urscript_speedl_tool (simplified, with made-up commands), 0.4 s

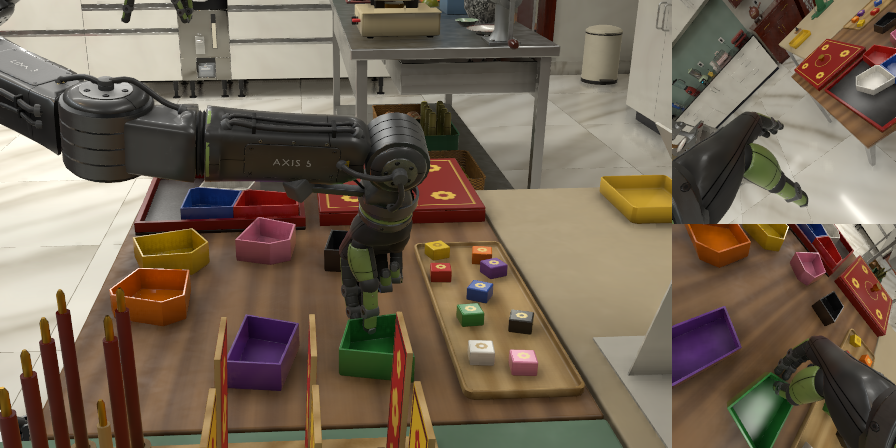R 32 465 866, 7 96 -27, -24 28 93, 7, tips 15 36 125, 24 59 126, 6 58 126, -10 40 66, -21 39 59. L -356 220 1664, 0 100 1, -100 0 4, 96, tips 15 12 123, 21 -106 124, 4 -106 125, -13 -107 122, -28 -104 102. Base. Camera 495, 0 37 93, 100 1 0

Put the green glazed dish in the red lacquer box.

right: speedl(in_tool([0.000, 0.000, 0.006, 0.00, 0.00, 0.00]), a=5)
right: rq_move(255)
right: set_thumb([0.001, 0.018, -0.004])
right: set_index([0.000, -0.015, 0.000])
right: set_middle([0.000, -0.013, 0.000])
right: set_ring([0.000, 0.000, 0.000])
right: set_little([0.000, 0.000, 0.000])
left: speedl(in_tool([0.000, 0.000, 0.000, 0.00, 0.00, 0.00]), a=5)
left: rq_move(0)
left: set_thumb([0.000, 0.000, 0.000])
left: set_index([0.000, 0.000, 0.000])
left: set_middle([0.000, 0.000, 0.000])
left: set_ring([0.000, 0.000, 0.000])
left: set_little([0.000, 0.000, 0.000])
set_base([0.000, 0.000, 0.000])
